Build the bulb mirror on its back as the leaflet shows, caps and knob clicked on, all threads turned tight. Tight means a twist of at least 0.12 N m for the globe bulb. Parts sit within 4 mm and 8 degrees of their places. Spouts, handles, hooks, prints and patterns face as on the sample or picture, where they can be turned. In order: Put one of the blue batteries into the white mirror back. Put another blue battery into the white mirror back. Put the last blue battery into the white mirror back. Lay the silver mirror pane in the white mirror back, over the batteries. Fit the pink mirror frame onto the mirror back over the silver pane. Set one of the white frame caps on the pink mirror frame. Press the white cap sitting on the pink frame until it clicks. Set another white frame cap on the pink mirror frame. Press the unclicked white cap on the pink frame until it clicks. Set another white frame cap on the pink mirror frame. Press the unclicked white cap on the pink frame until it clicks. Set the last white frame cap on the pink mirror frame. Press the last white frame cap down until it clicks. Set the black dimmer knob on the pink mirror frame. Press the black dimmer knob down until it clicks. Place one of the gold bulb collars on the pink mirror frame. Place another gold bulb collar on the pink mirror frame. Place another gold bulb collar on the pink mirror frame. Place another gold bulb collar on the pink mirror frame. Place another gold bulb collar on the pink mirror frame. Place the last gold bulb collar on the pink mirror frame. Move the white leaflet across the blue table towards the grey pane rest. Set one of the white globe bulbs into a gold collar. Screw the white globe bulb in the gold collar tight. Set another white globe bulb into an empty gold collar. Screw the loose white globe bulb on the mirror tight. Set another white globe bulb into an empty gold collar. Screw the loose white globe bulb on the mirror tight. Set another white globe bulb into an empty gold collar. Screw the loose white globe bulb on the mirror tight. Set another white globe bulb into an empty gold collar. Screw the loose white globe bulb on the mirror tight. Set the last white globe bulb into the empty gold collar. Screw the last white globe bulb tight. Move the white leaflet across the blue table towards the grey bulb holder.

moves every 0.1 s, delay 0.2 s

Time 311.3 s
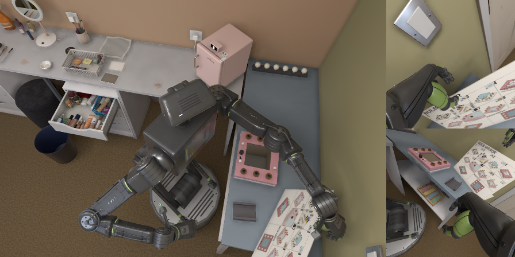C560 R497830310499597526598496519027t515518624i515575626m506543574r490540566l479539559e401786308 L630781296491599506415489551040t515481624i524426625m506425625r490460566l478461560e586742377

Le496510496
Le496516495
L499500502e495511496
Le495512495
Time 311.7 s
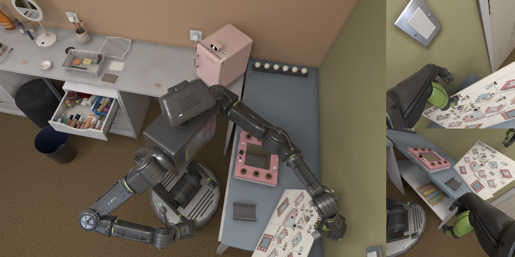C560 R497830310499597526598496519027t515518624i515575626m506543574r490540566l479539559e401786308 L630781295491599506415489552040t515481624i524426625m506425625r490460566l478461560e585745375

L499499502e493510495
Le493510493
L499500502500500500500e495507495
hold
